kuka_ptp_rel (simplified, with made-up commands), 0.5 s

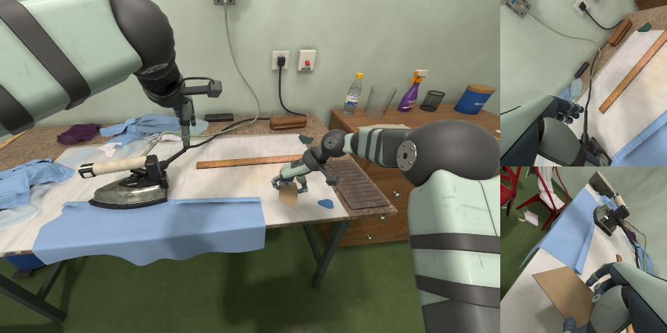R joints 130 10 -11 74 -53 -38 -46, 571 -183 908, -1 0 -100, 33 94 -1, 34, tips 13 8 93, 13 72 93, 5 37 54, -8 35 49. L joints 152 5 50 72 60 -35 -22, 558 74 1137, 0 0 -100, -100 0 0, 81, tips 13 10 103, 18 -89 104, 3 -89 105, -11 -90 102. Torso joints 620. Camera 140 -11 1365, 77 -10 -63, -12 -99 0

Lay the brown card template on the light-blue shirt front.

R: PTP_REL {A1 12.71, A2 -15.85, A3 4.41, A4 23.78, A5 20.45, A6 26.03, A7 23.55}
R: GRIP(19.1)
L: PTP_REL {A1 -0.01, A2 0.08, A3 -0.02, A4 0.05, A5 -0.01, A6 0.03, A7 -0.01}
